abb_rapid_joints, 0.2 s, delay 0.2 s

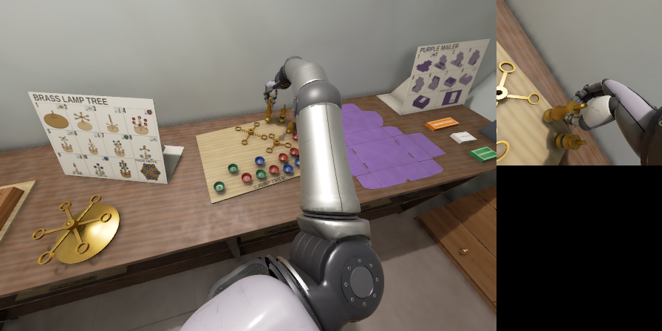R joints 119 29 -17 41 26 -43 -42, 632 -461 127, 0 0 -100, 100 -9 0, 21, tips 13 21 104, 20 55 105, 5 55 105, -8 34 51. Torso joints 693. Base. Head -31 54. Camera 115 -40 557, 50 -30 -81, -51 -86 0
MoveAbsJ [119.2,29.3,-16.7,41.4,25.9,-42.9,-41.8], vmax, fine, tool0;
g_MoveTo 21.5;
Set_thumb [12.6,21.3,104.4];
Set_index [20.0,55.4,105.3];
Set_middle [4.8,55.3,105.2];
Set_ring [-8.4,33.7,50.8];
Set_torso [693.5];
Set_base [0.0,0.0,0.0];
Set_head [-30.8,53.9];

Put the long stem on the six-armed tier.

MoveAbsJ [134.8,26.8,-15.8,58.6,24.2,-44.3,-54.3], vmax, fine, tool0;
g_MoveTo 6.0;
Set_thumb [13.6,37.5,99.4];
Set_index [19.1,47.2,102.4];
Set_middle [4.7,47.5,102.3];
Set_ring [-8.4,34.7,48.2];
Set_base [0.0,0.1,0.0];
